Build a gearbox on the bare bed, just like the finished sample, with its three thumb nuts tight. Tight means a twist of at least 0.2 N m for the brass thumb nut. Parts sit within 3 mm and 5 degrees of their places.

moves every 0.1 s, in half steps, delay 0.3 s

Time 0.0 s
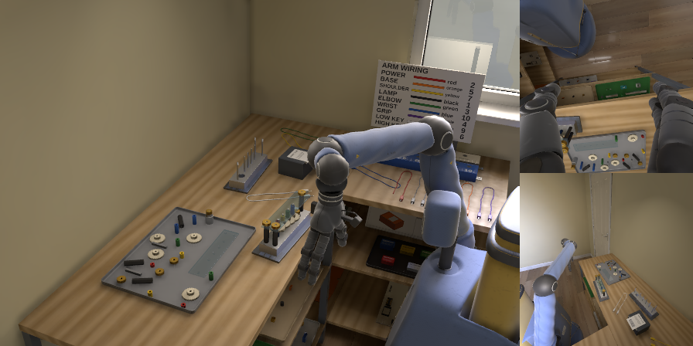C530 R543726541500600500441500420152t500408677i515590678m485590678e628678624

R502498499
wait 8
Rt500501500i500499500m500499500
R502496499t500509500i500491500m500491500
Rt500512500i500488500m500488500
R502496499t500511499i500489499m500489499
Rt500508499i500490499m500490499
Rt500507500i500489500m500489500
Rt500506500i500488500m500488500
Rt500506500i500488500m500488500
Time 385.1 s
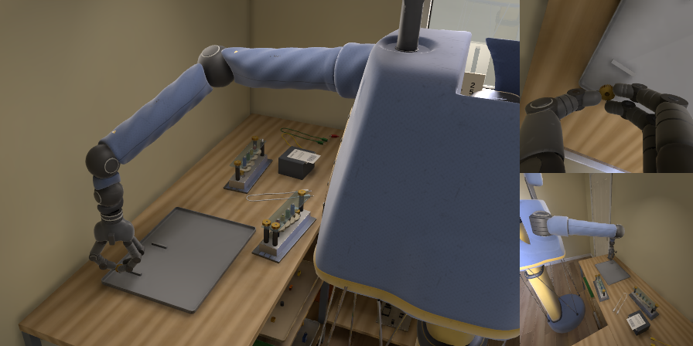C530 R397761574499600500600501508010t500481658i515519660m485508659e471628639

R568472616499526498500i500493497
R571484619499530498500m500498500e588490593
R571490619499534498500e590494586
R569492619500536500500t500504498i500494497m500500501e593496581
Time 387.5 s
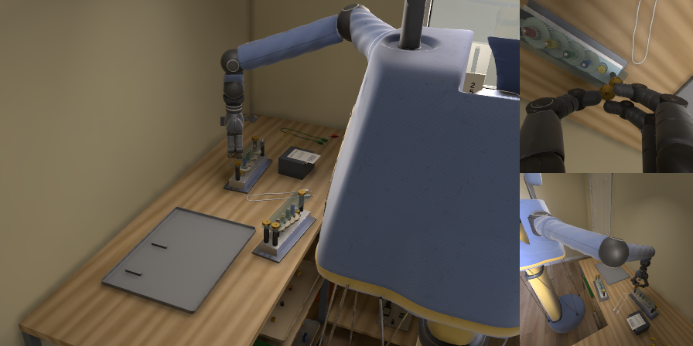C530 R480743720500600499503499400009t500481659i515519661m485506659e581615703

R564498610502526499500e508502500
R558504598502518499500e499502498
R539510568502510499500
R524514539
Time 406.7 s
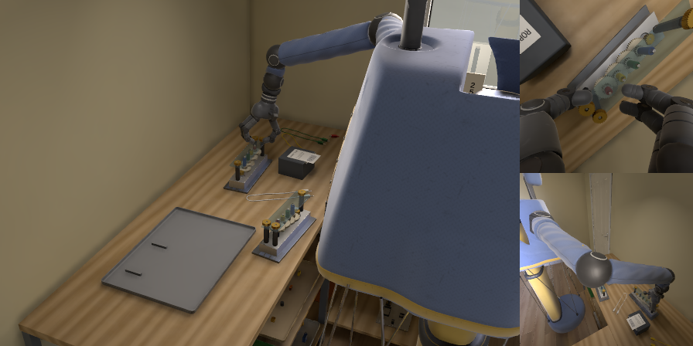C530 R500749749478597492410476464041t500469659i515532660m485532660e605621702

R460496556
R451496517
R466496483
R499494469
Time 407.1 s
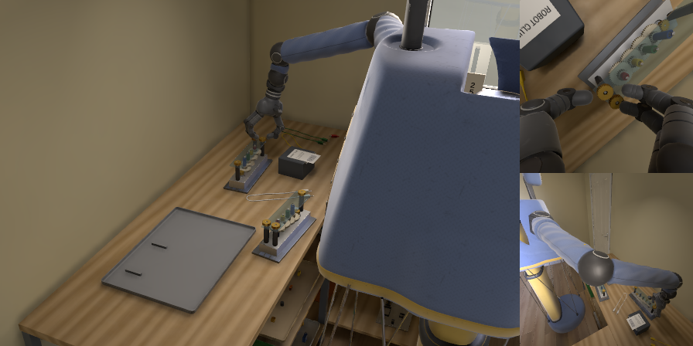C530 R500749762477597491410475463042t500467658i515532660m485532660e596622702

R527494471
R531496470
R519496465
R501498462
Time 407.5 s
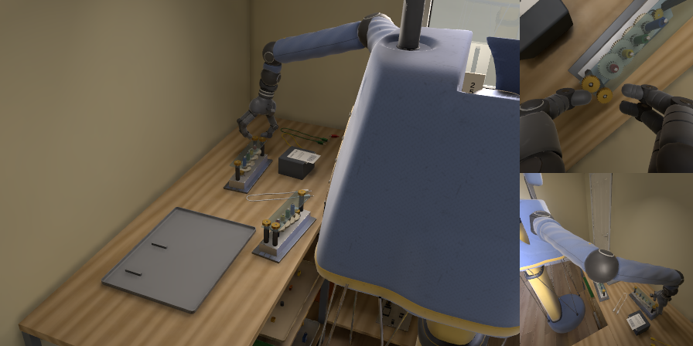C530 R497749760478597492410476463044t500466659i515532660m485532660e595622702

R494498466t500504499
R482498466t500506499
R476496468t500508498
R491496471t500510498
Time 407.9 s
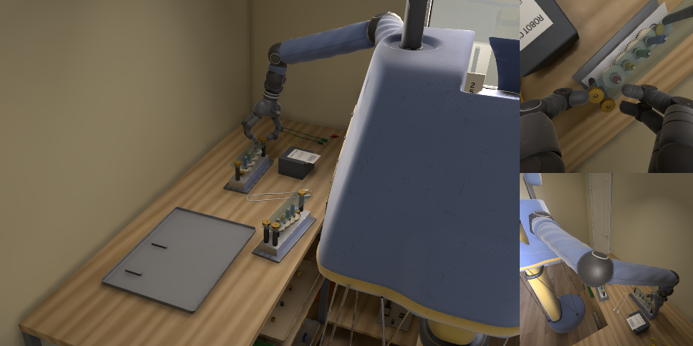C530 R501749754478597492410476463048t500461659i515532660m485532660e603621702

R516498485t500511498
R531496526
R529496562t500501500
R494496573t500497501
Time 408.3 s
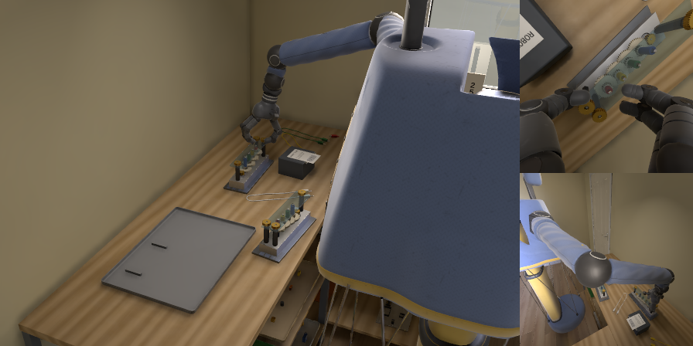C530 R500749749478597492410476464043t500467659i515532660m485532660e604621702

R460496562t500496501
R449496519500500500500e428512505
R466494483t500498500
R499492467
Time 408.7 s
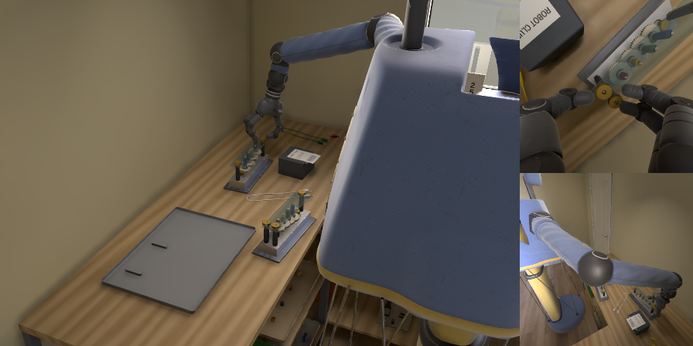C530 R501749760477597491410475464040t500469658i515532660m485532660e601622702

R527492471
R531496472
R519498465
R506498463
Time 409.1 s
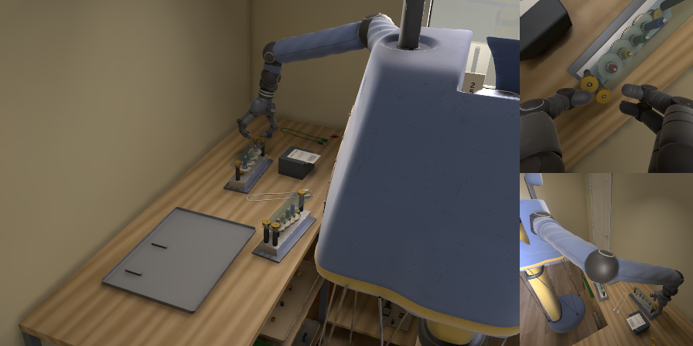C530 R497749760477597491410476464044t500466659i515532660m485532660e596622702

R497498461t500503499
R487498458t500504499
R484498459t500506499
R503500462t500507499
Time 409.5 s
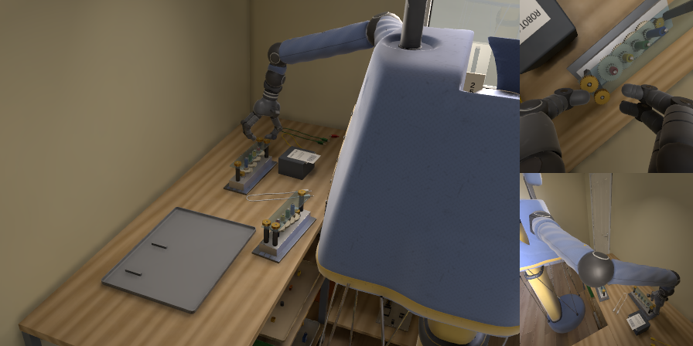C530 R500748755477597492410476463047t500463659i515532660m485532660e602621702

R525500472t500508499
R531500512t500509498
R526498551
R512498549t500502499
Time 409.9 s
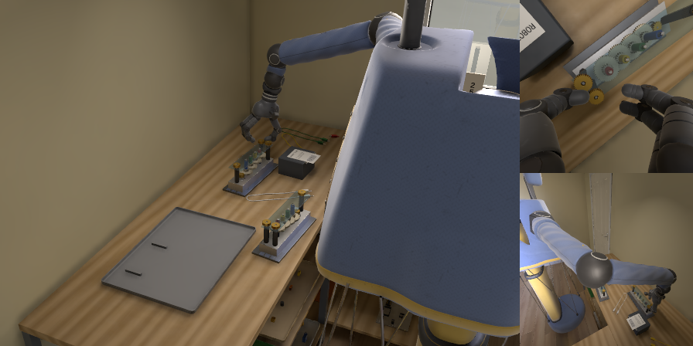C530 R501749750478597491411476462044t500465659i515532660m485532660e605621702

R504498522t500497500
Rt500496501
hold
hold
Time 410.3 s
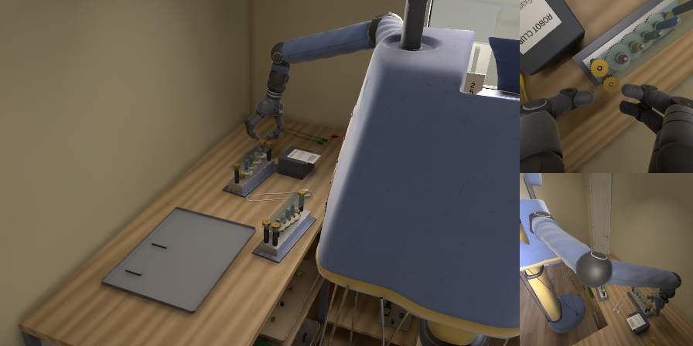C530 R503749758477597491410475464039t500470658i515532660m485532660e603622702

hold
R501482498
R504470493
R517472478
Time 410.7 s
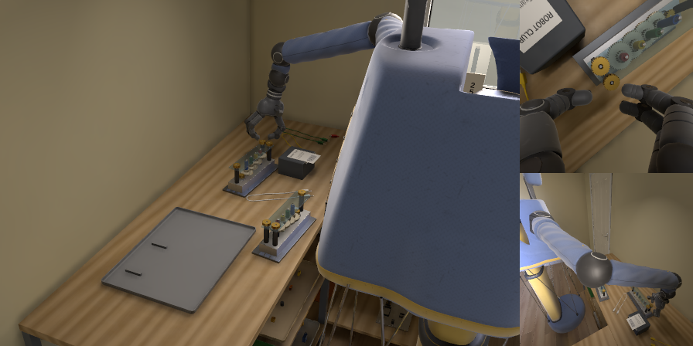C530 R504749758477597491410475464043t500467659i515532660m485532660e603622702

R530486462
R536496454
R533500457
R521506471
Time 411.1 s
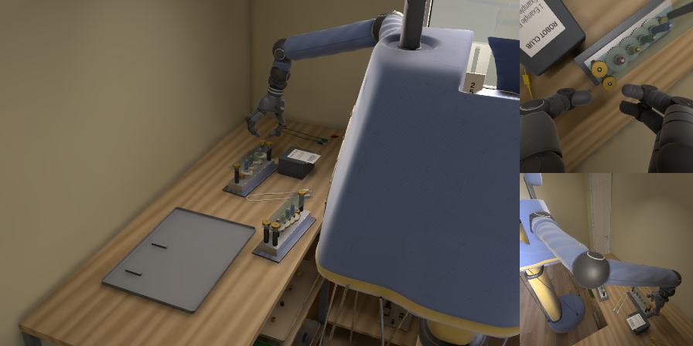C530 R506745755477597491410476464043t500467659i515532660m485532660e606620702

R509510487
R501510496
hold
hold
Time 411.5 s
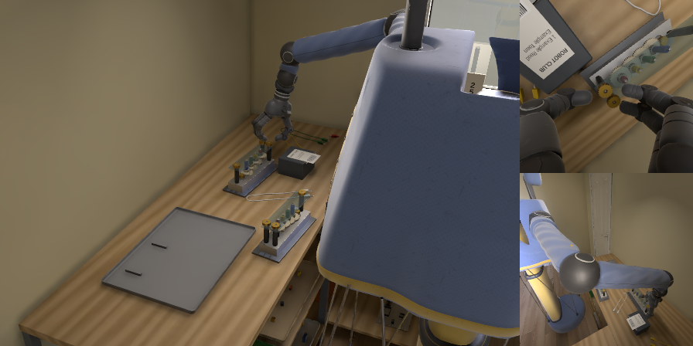C530 R511746748477597492410476464043t500467659i515532660m485532660e615618700

hold
hold
hold
hold
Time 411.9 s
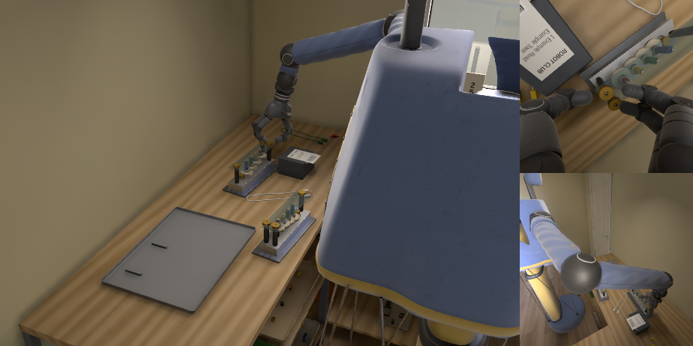C530 R511747748477597491410476464043t500467659i515532660m485532660e615619700

R499498496
R499498496500504500500
R499502496500518500500
R501506496500532500500
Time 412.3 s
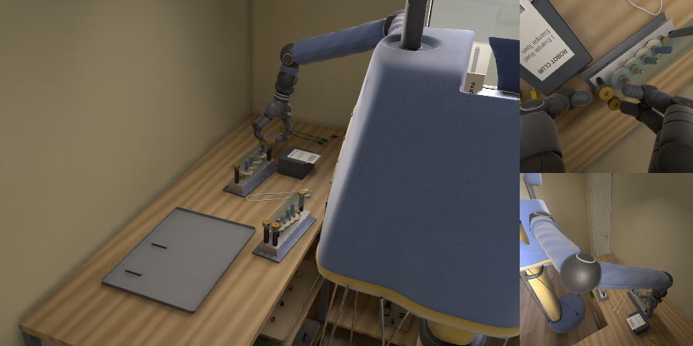C530 R511747748477597491410476464043t500467659i515532660m485532660e615619700

R501504496500526500500
hold
hold
hold
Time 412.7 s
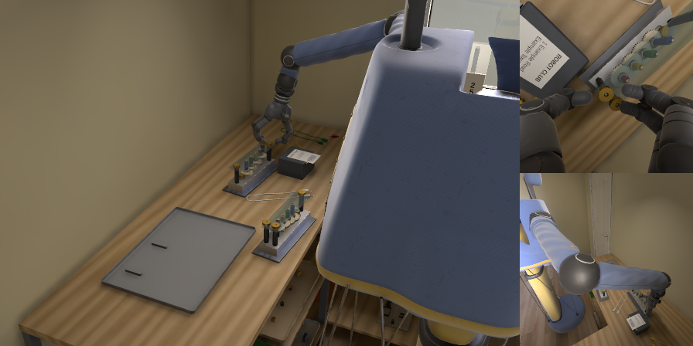C530 R511749748476597495405476479043t500467659i515532660m485532660e616619700

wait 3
R485494521e466506506
R468494541e442508509
R459494523
R468496491502500499500
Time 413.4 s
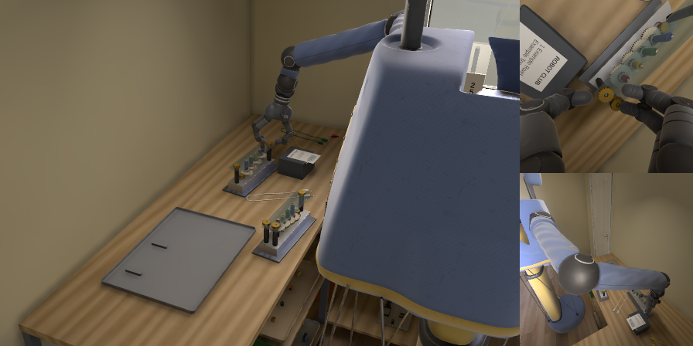C530 R510749748476597495405476479043t500467659i515532660m485532660e615619700

R496494472
R522494468
R525496465
R513496459
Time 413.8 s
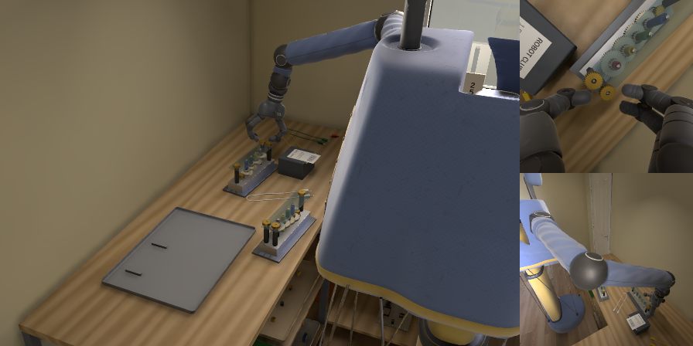C530 R503749752476597495405476479043t500467659i515532660m485532660e610619701

R498496465
R489498470t500504499
R479500471
R473500473t500507498
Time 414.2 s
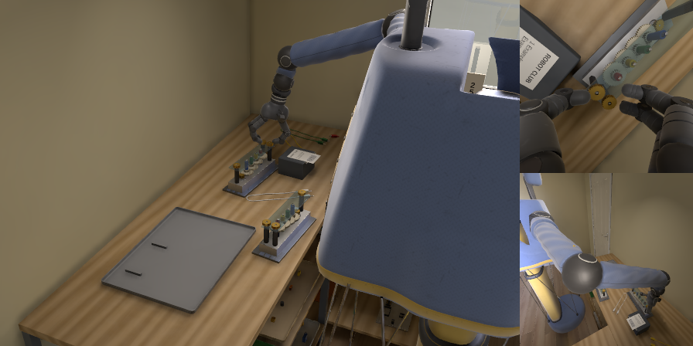C530 R507748746476597496405476479046t500464659i515532660m485532660e615618700

R490500474t500509498
R520500482t500509498
R541498519t500504499
R539494555t500499501
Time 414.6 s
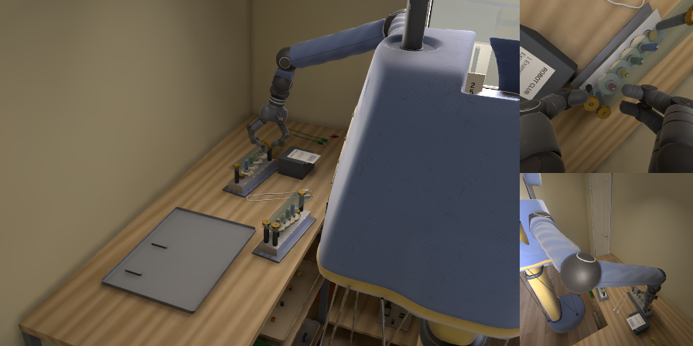C530 R504748741477597496405476480046t500464659i515532660m485532660e614619700

R508494571t500497501
R472496560t500497501
R453496524
R462496490
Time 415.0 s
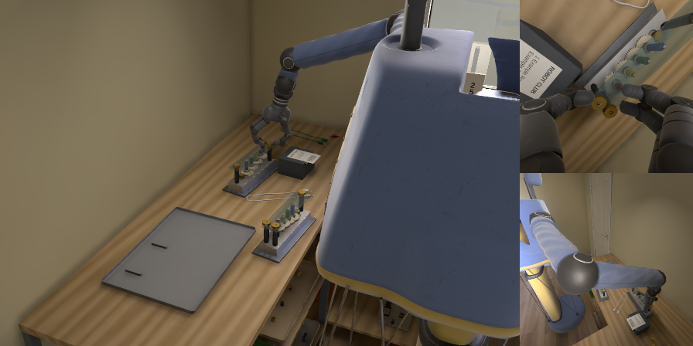C530 R510748746476597495405476479040t500470658i515532660m485532660e617618700

R495496470t500499500
R522494468
R526496467
R513498461
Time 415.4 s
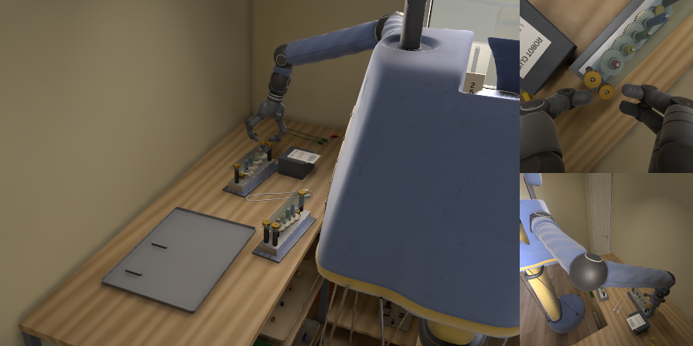C530 R503749752476597495405476479042t500467658i515532660m485532660e610620701

R497498461t500503500
R487496469
R474498470t500505499
R471498471t500508498
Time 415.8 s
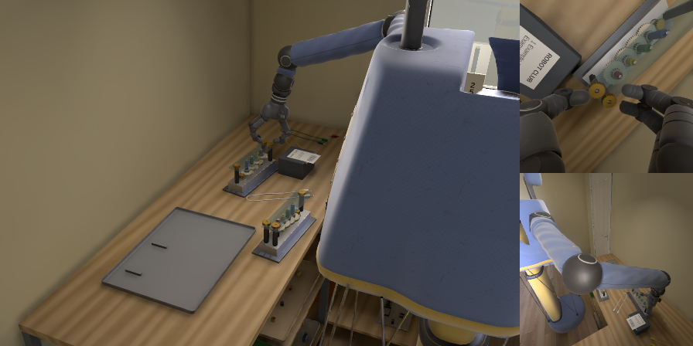C530 R508748747476597495405476479046t500463659i515532660m485532660e614619700

R488500472t500511498
R513500481t500512498
R535498519t500508498
R537494556t500499500e498498501
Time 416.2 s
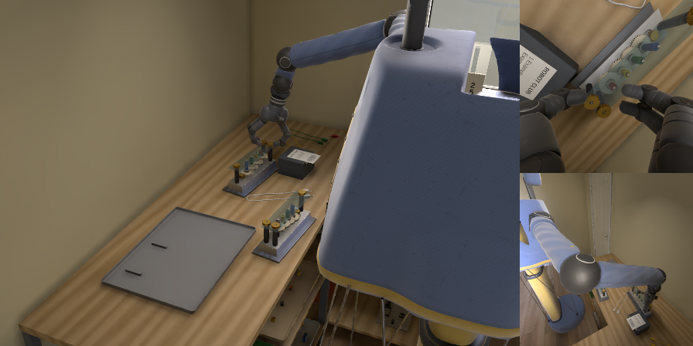C530 R505748741477597496405477480048t500462659i515532660m485532660e615619700

R508494571t500496501e464506506
R472494569e434510511
R454498526e436514511
R462494490
